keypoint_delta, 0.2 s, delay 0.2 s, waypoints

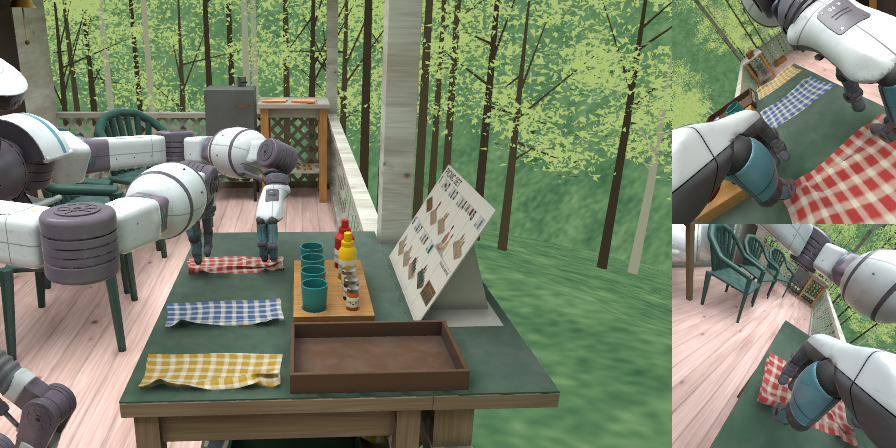R -342 573 1501, -1 100 1, -5 -1 100, 31, tips 21 33 153, 30 84 155, 6 84 155. L -168 571 1515, 0 100 1, -4 -1 100, 30, tips 21 -33 153, 30 -83 155, 6 -84 155. Base. Camera 633, 0 31 95, 100 -1 0

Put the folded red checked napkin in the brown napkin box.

R500523508501501496499500505t500500500i500500500m500500500 L498523517503500503501500494t500501500i500500500m500500500 B500500500
